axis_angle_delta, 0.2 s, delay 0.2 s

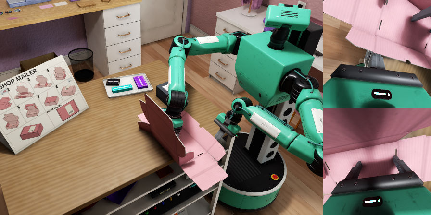R 690 85 876, 18 2 -98, 12 -99 0, 96. L 506 215 891, 44 -6 -89, 26 -95 19, 0. Base. Camera 1169 932 1864, -35 -68 -64, -90 44 3

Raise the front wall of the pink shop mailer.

right position: -0.1 0.0 -1.6; rotation: -0.13 0.39 0.91 0.7; gripper: 9.7
left position: 5.7 -0.5 2.9; rotation: -0.60 0.80 0.05 0.8
base: 0.0 0.0 0.0
